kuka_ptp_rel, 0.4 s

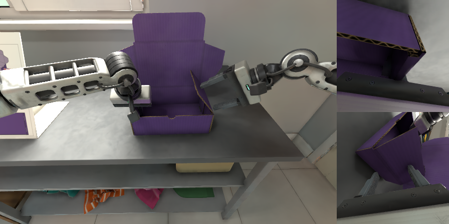R joints 70 73 -66 111 -70 48 -122, 480 -205 98, 42 68 -60, 29 52 80, 76. L joints 89 20 -90 91 -113 78 -115, 535 30 24, 41 -6 -91, 14 99 0, 9. Torso joints 220. Base. Head -9 40. Camera 124 -13 353, 76 -12 -64, -16 -99 0

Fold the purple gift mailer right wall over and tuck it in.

R: PTP_REL {A1 8.42, A2 -9.07, A3 -3.66, A4 3.22, A5 -22.74, A6 15.33, A7 7.66}
R: GRIP(72.4)
L: GRIP(0.0)
